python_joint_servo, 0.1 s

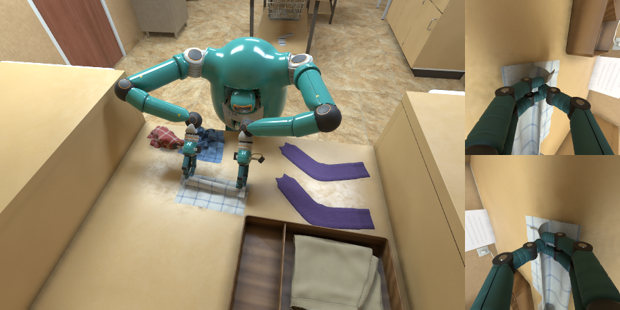R joints 89 66 -92 135 26 -78 -76, 487 -174 43, 73 -1 -69, -69 0 -73, 0, tips 0 -4 142, 12 7 144, -12 6 145. L joints 102 43 -99 124 -146 84 116, 495 58 43, 73 0 -69, 69 0 73, 0, tips 0 2 142, 12 -5 146, -12 -1 143. Torso joints 458. Base. Camera 1015 179 878, -62 -17 -77, -21 98 -5
right.servo_j([1.549, 1.152, -1.601, 2.356, 0.446, -1.363, -1.321])
right.gripper.move(0.000)
right.move_thumb(0.000, -0.004, 0.142)
right.move_index(0.012, 0.007, 0.144)
right.move_middle(-0.012, 0.006, 0.145)
left.servo_j([1.780, 0.756, -1.725, 2.167, -2.551, 1.459, 2.027])
left.gripper.move(0.000)
left.move_thumb(0.000, 0.002, 0.142)
left.move_index(0.012, -0.005, 0.146)
left.move_middle(-0.012, -0.001, 0.143)
torso.move(0.458)
base.move(0.000, 0.000, 0.000)

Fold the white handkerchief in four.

right.servo_j([1.532, 1.142, -1.607, 2.339, 0.403, -1.358, -1.310])
right.move_thumb(0.000, 0.010, 0.134)
right.move_index(0.012, -0.007, 0.138)
right.move_middle(-0.012, -0.007, 0.138)
left.servo_j([1.777, 0.744, -1.743, 2.148, -2.582, 1.456, 2.036])
left.move_thumb(0.000, -0.012, 0.133)
left.move_index(0.012, 0.010, 0.138)
left.move_middle(-0.012, 0.009, 0.138)
